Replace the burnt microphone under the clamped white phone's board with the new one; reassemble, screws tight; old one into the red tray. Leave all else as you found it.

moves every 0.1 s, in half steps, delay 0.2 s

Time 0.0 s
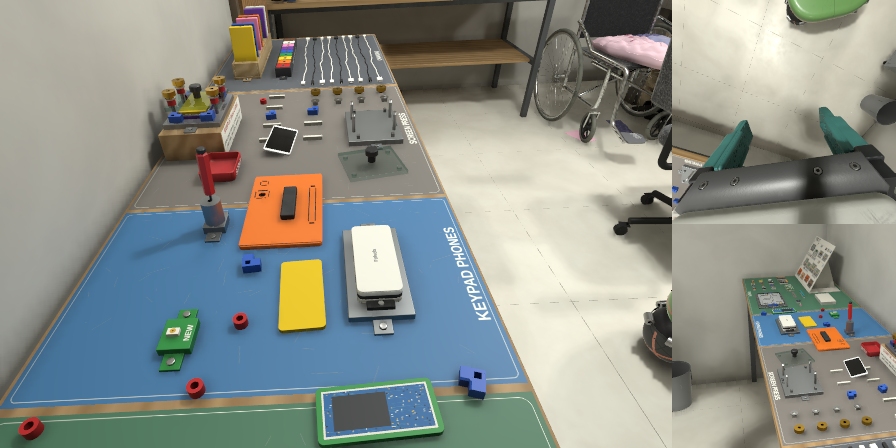C537 R657546435500600500560500420094e660490353

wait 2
B502500499
B505500497
R500500500 B508501496
B510501495
B512501493
B514500492
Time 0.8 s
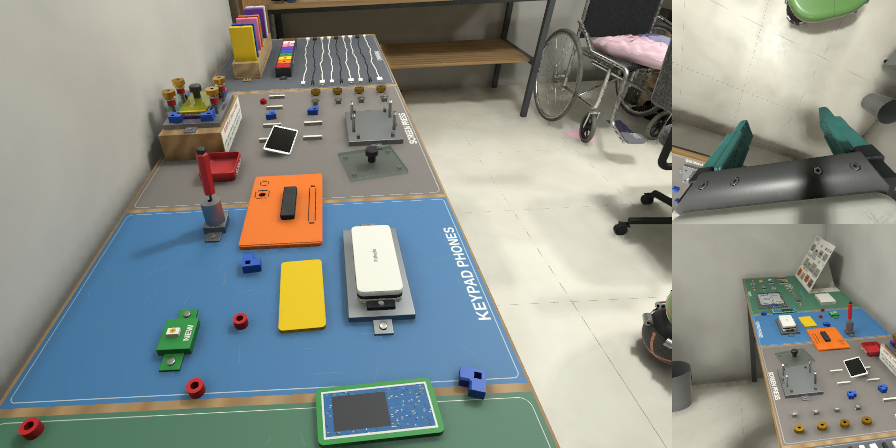C537 R655546435500600500559500419094e657490353

B517500491
B519501490
B521502489
B523501487
B526501486
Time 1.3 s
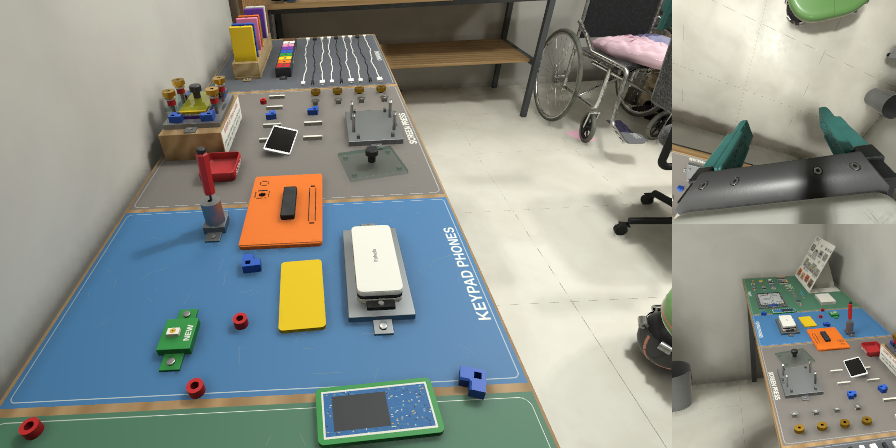C537 R648546435500600500556500417094e647490352

B528501485
B529501485
B530501484
B532502482
B534502481
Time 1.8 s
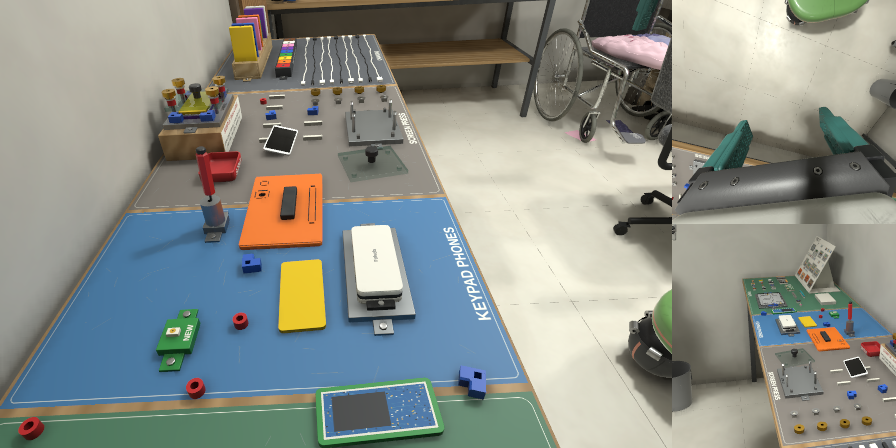C537 R636546435500600500551500414094e630490353

B536502481
B537501480
B538501479
B539502479
B540502479
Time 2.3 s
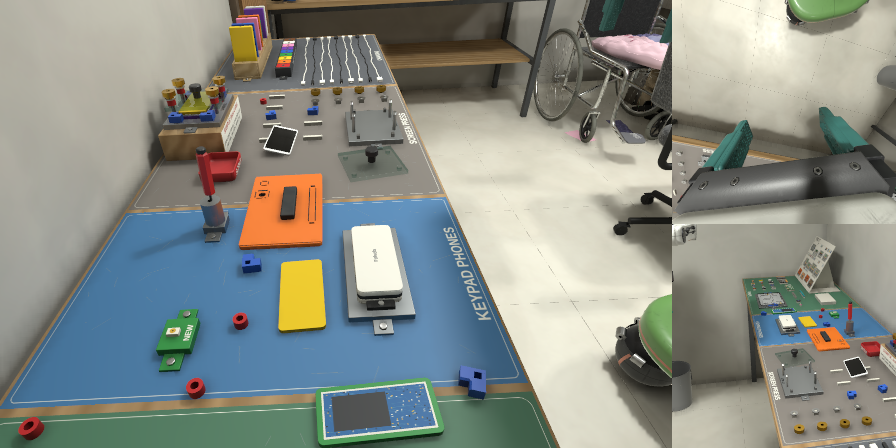C537 R621546436500600500544500410094e609490355

B541501478
B541501478
B542502477
B542502477
B543502477
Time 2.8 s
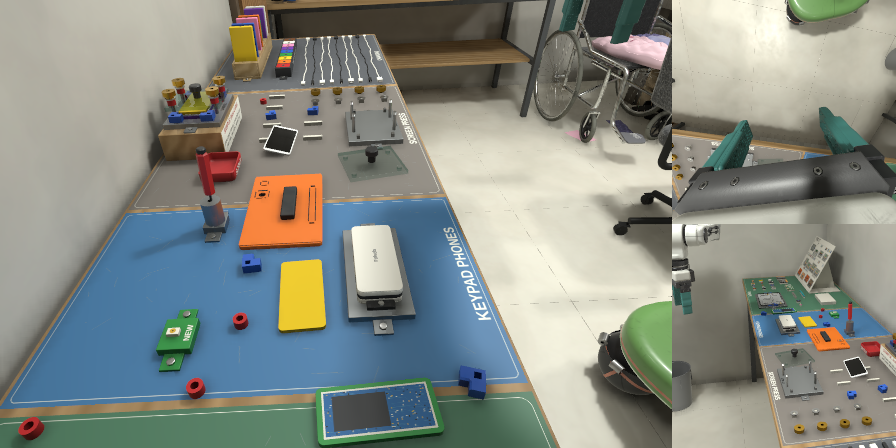C537 R604546439500600500537500407094e585490358

B543501477
B543501477
B542502477
B542502477
B542502478
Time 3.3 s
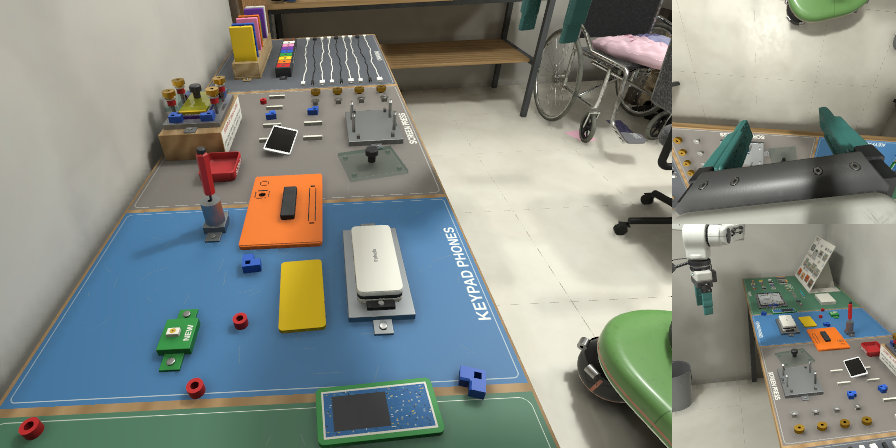C537 R586546443500600500528500404094e560490365

B541501478
B540501478
B539502479
B539502479
B538502480
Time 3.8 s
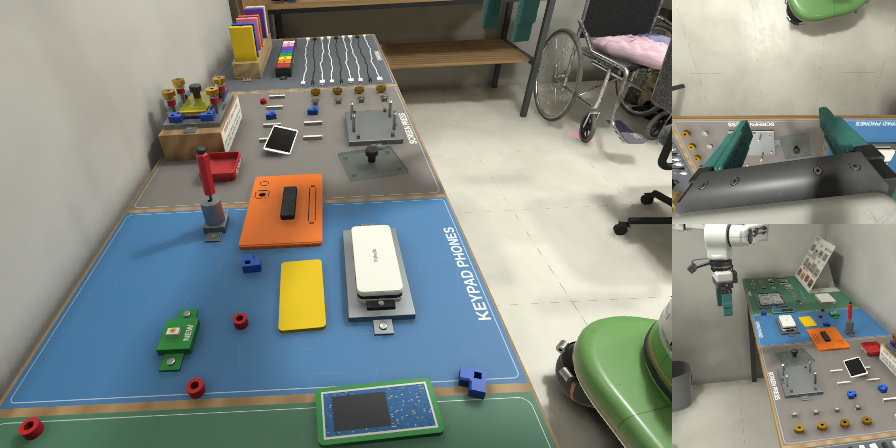C537 R570546448500600500520500402094e538490372

B536501480
B534501481
B533501482
B532502483
B530502484
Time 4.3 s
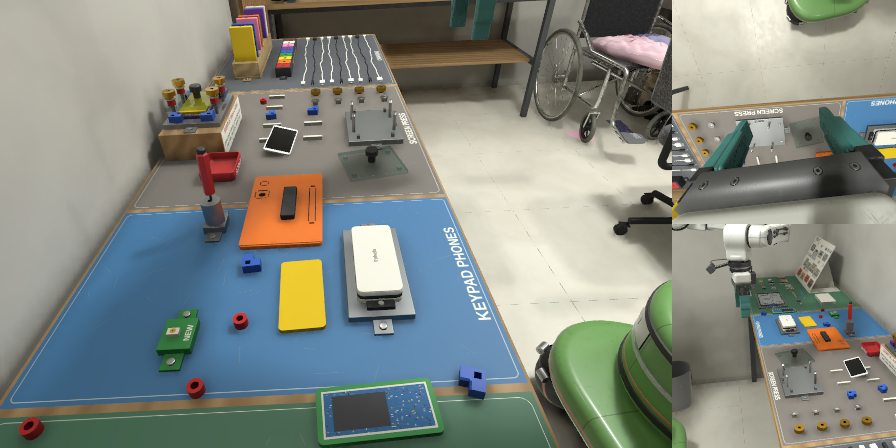C537 R556546454500600500513500401094e518490381

B528501485
B526501486
B525501487
B523501488
B520501489
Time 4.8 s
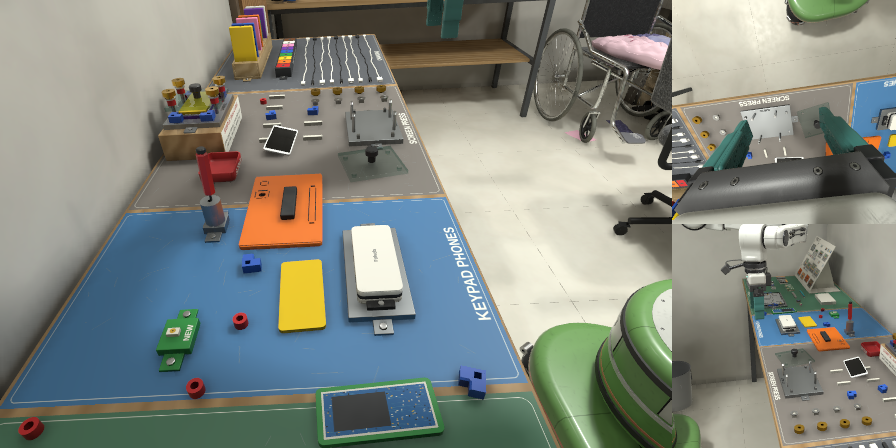C537 R546546459500600500507500400094e504490388

B517501490
B515501492
B514501493
B511501494
B508500495
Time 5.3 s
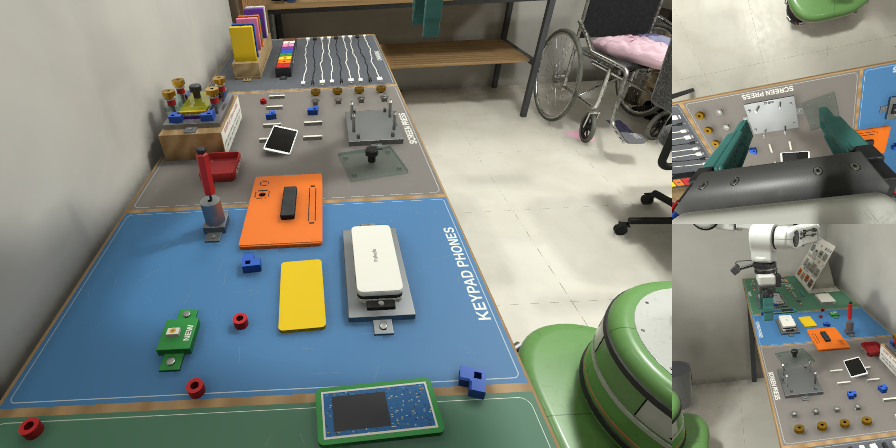C537 R539546463500600500503500400094e495490393

B506500497
B504500498
hold
hold
hold
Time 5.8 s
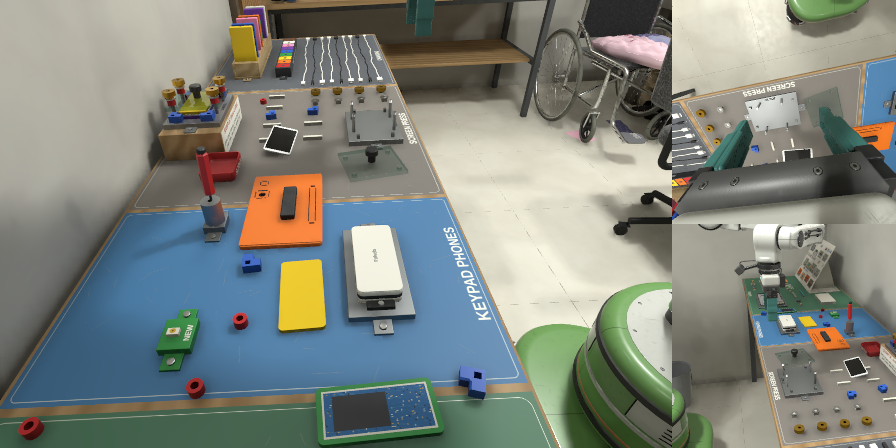C537 R537546464500600500502500400094e492490395

R500500497500500500475
R497502490500496500500
R495504479500490500500
R490508456500482500500
R486514435500474500500
R480518416500464500500e491514411
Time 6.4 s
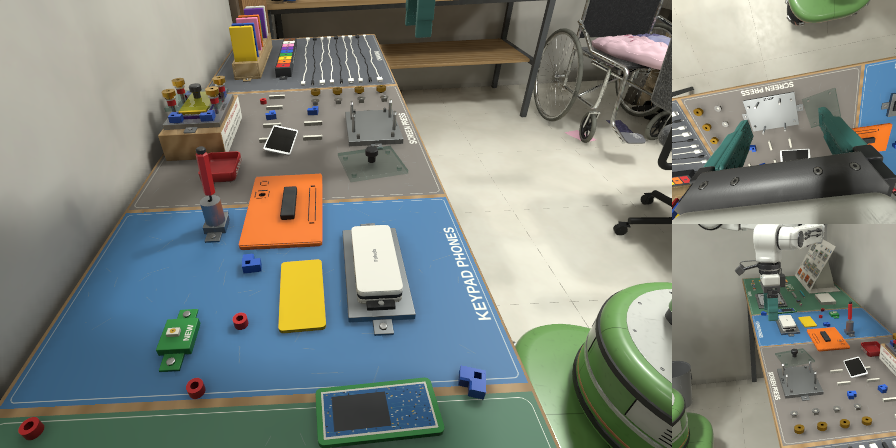C537 R537546461500600500507500400083e491492390

R475522405500458500500e494514394
R476522398500458500500
R476522398498458499500
R476522398498456499500
R476522398500456500500e529512372
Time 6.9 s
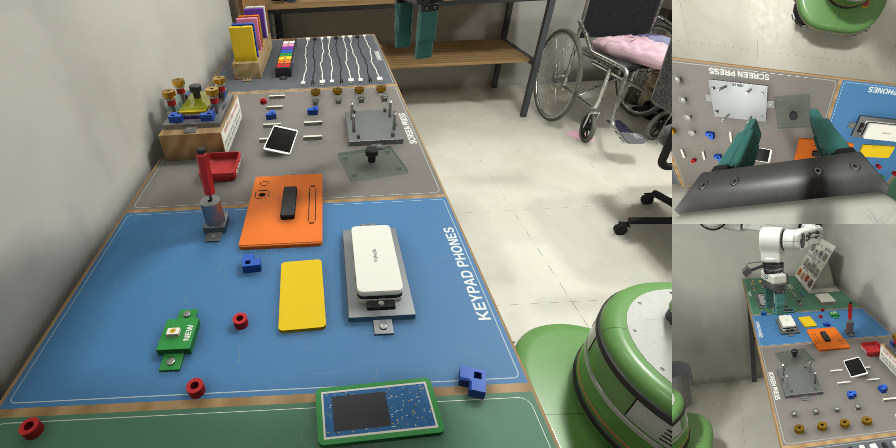C537 R531552438500600501540501408069e491497362

R476522398500458500500e539506370
R476522398497458500500e547506371
R476522398497456500500e559508375
R476522398500456500500e573500377
R476522398500458500500
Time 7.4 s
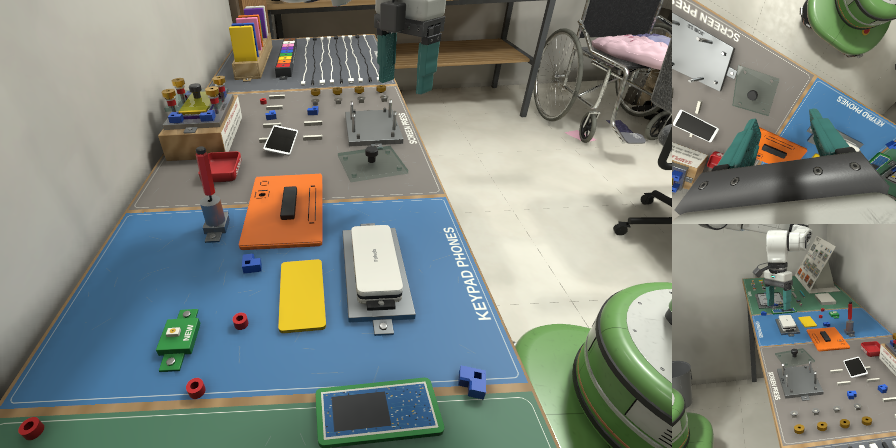C537 R524558411500600500572500431069e502500328

R476522398500458500500
R476522398500458500500
R476522398498456499500e602490408
R476522398497456500500e600484422
R476524398499458502500e603488434
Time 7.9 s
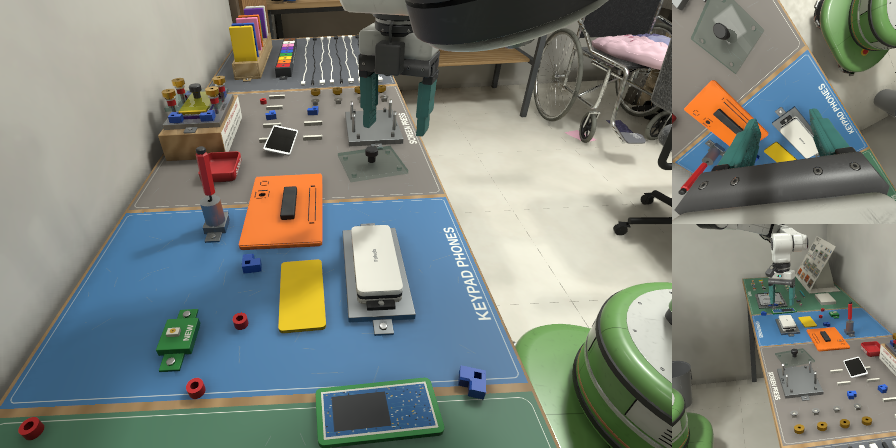C537 R518564384500600501593500464069e527499299

R478534405500460500500e598500448
R478544415500464500500e583508464
R485556439500474500500
R492560464500486500500
R496550485500494500500
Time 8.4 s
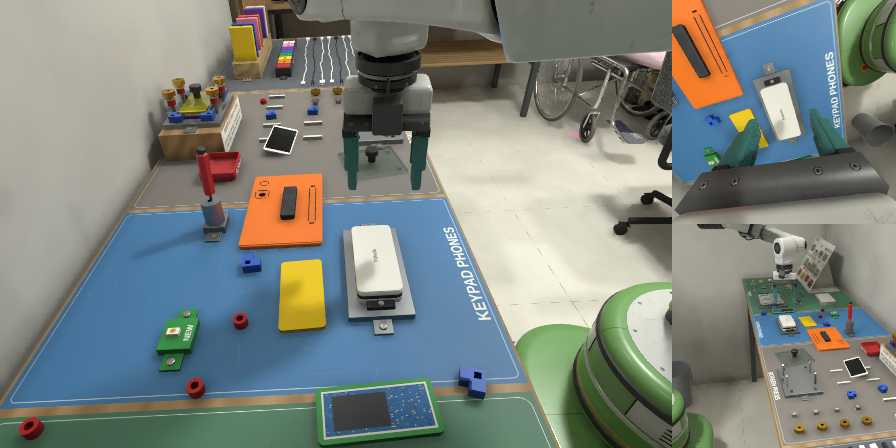C537 R512573360500600500600500499069e550500287

R499532494
R500514500
hold
hold
hold
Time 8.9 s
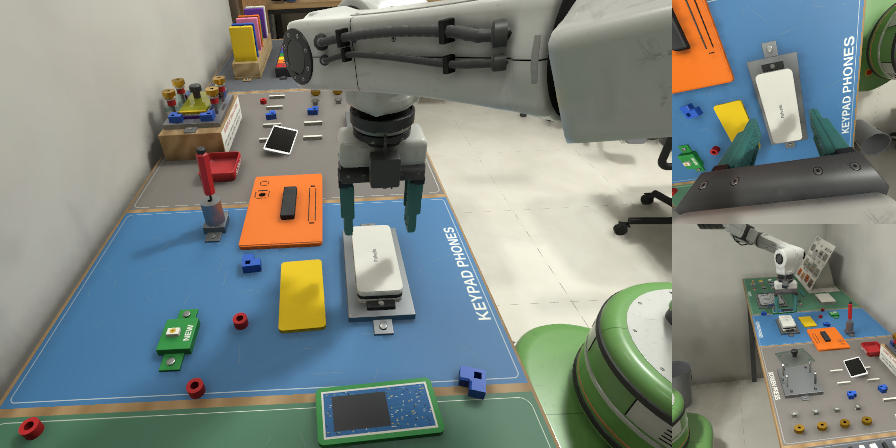C537 R511582356500600500600500503069e553504287

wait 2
R500506500
R498516499
R497530498
R495540496e497516508
R495542496e497516508
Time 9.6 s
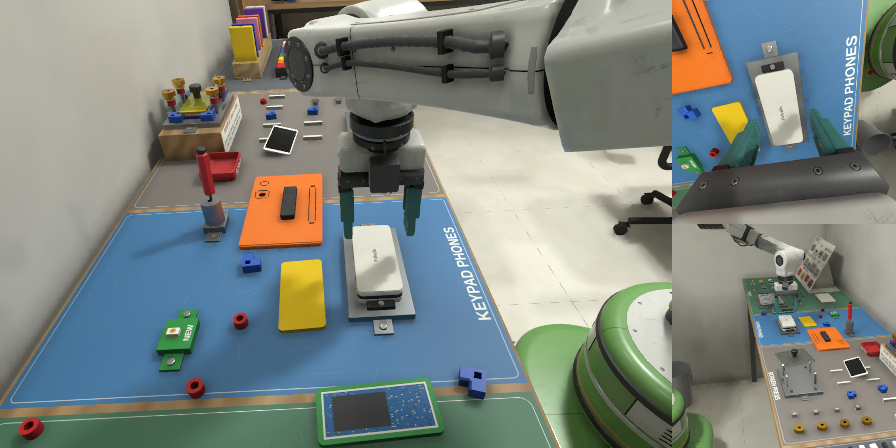C537 R511586356500600500600500503069e553506288

R497536498e500516507
R498528499
R500518500
R500510500
hold
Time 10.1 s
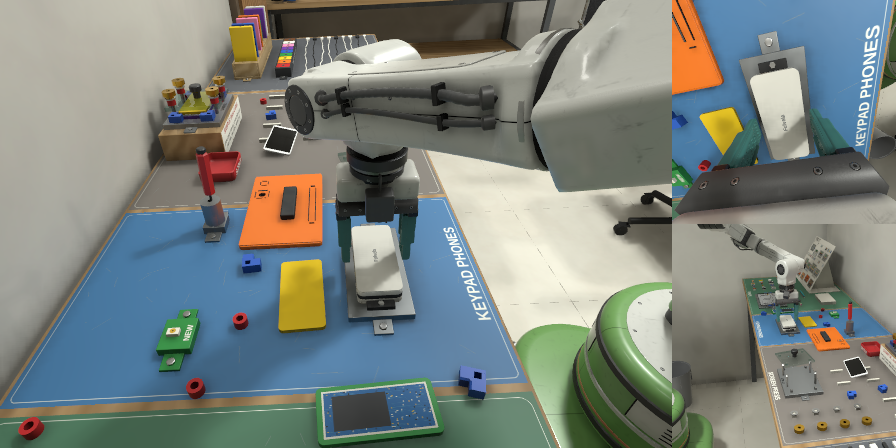C537 R510594356500600501600500503069e553510290

hold
R500498500500500500460
R500498500500500500460
R500500500500500500460
hold
R500500500500500500460
R500498500499500502460
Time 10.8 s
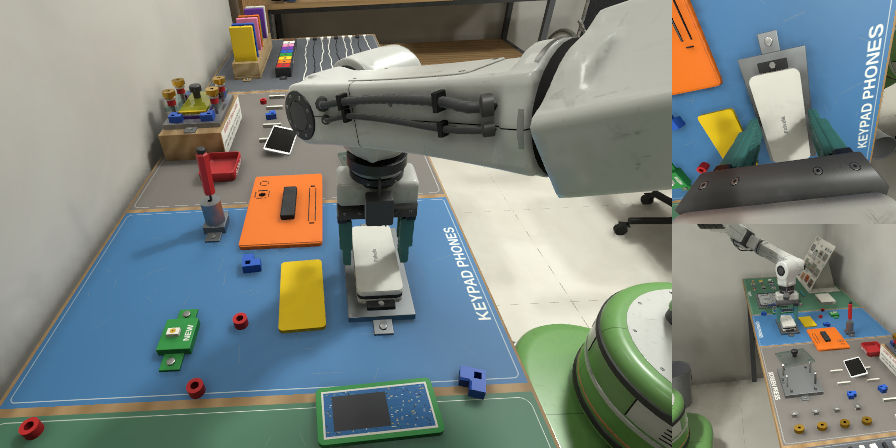C537 R510595356500600501600500503058e553510290

R500498500499500502490
R500498500500500500490
R500498500500500500490
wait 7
R500496500
hold
hold
R500490500
R500484500
R500476500
R500480500
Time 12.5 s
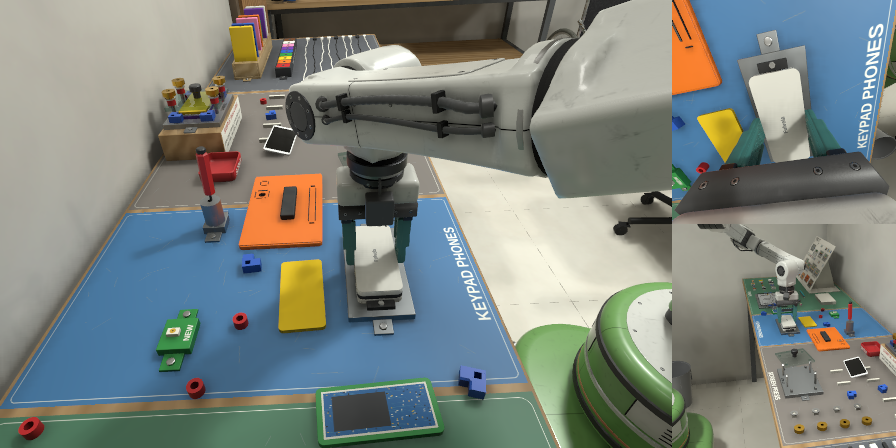C537 R510594356500600500600500503057e553510289

R500480500
R502482501
hold
R500496500
hold
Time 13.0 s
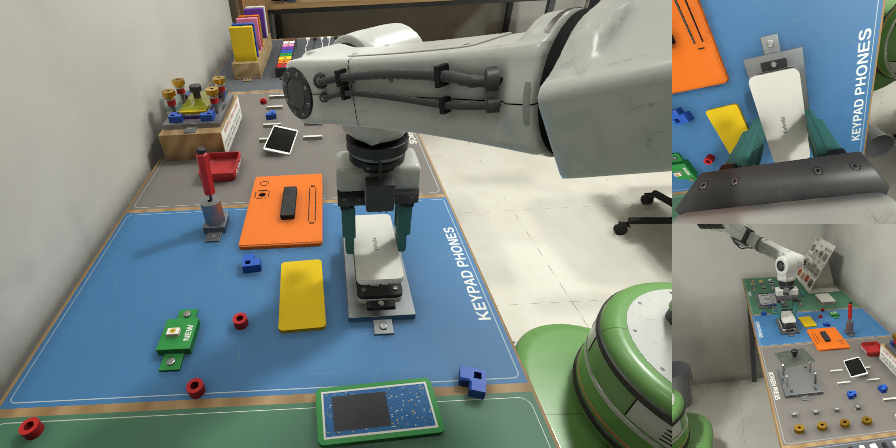C537 R510589356500600500600500503057e553508289

hold
hold
R490500500
R477500498
R456498495e471494509
R438498494e459494515
